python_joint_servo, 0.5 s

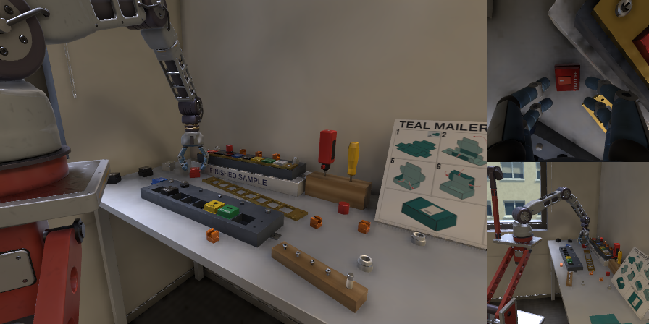R joints 36 63 78 1 39 69, 760 -395 53, 1 0 -100, -28 -96 -1, 53, tips 19 -35 147, 18 34 146, -18 34 146, -18 -34 146. Torso joints 513. Camera -221 -188 324, 88 -39 -25, -41 -91 -1
arm.servo_j([0.637, 1.101, 1.354, 0.012, 0.683, 1.208])
arm.gripper.move(0.053)
arm.move_thumb(0.019, -0.035, 0.147)
arm.move_index(0.018, 0.034, 0.146)
arm.move_middle(-0.018, 0.034, 0.146)
arm.move_ring(-0.018, -0.034, 0.146)
torso.move(0.513)

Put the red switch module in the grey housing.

arm.servo_j([0.638, 1.129, 1.341, 0.013, 0.667, 1.205])
arm.gripper.move(0.042)
arm.move_thumb(0.019, -0.029, 0.147)
arm.move_index(0.018, 0.029, 0.147)
arm.move_middle(-0.018, 0.030, 0.146)
arm.move_ring(-0.018, -0.030, 0.146)
